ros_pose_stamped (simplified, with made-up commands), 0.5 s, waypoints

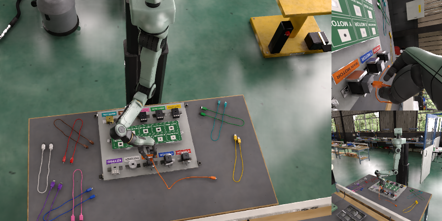R 492 -31 916, 61 25 -75, -29 95 8, 9, tips 19 37 149, 21 76 150, 8 54 77, -14 50 72. Base. Camera 1189 -189 2754, -47 13 -87, 13 99 8
pose: {position: {x: 0.4924, y: -0.0311, z: 0.9157}, orientation: {x: -0.126, y: 0.927, z: 0.090, w: 0.340}}
gripper: {position: 0.0091}
thumb: {thumb_x: 0.0192, thumb_y: 0.0367, thumb_z: 0.1488}
index: {index_x: 0.0206, index_y: 0.0761, index_z: 0.1502}
middle: {middle_x: 0.0082, middle_y: 0.0537, middle_z: 0.0771}
ring: {ring_x: -0.0137, ring_y: 0.0501, ring_z: 0.0717}
base: {forward: 0.0000, left: 0.0000, turn_left: 0.000}

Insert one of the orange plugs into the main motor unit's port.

pose: {position: {x: 0.4946, y: -0.0320, z: 0.9156}, orientation: {x: -0.126, y: 0.927, z: 0.090, w: 0.341}}
gripper: {position: 0.0006}
thumb: {thumb_x: 0.0193, thumb_y: 0.0454, thumb_z: 0.1488}
index: {index_x: 0.0220, index_y: 0.0672, index_z: 0.1503}
middle: {middle_x: 0.0082, middle_y: 0.0527, middle_z: 0.0897}
ring: {ring_x: -0.0137, ring_y: 0.0486, ring_z: 0.0801}
